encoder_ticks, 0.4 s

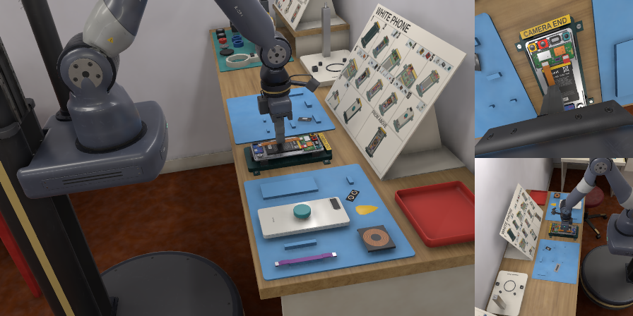R joints -3 47 103 0 30 2, 451 18 44, 1 0 -100, 1 -100 0, 0. Torso joints 505. Base. Camera 316 -914 593, 2 85 -53, 99 -10 -12
2019,2577,3217,2048,2394,2070,0,505,0,0,2048

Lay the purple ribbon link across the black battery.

2078,2538,3220,2057,2427,2003,31,505,0,0,2048
